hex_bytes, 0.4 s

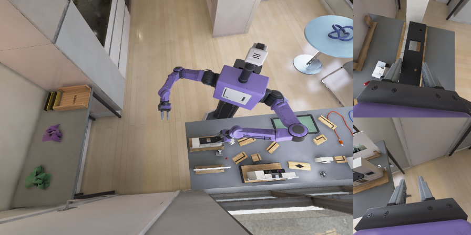R -195 1089 454, -6 75 -66, -100 1 10, 33. L 217 1216 301, -59 81 -4, -7 0 100, 53. Base. Camera 1347, -9 92 38, 100 9 0

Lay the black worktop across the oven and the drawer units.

800800800800800800A5A8117AE8468008008008CC800800800
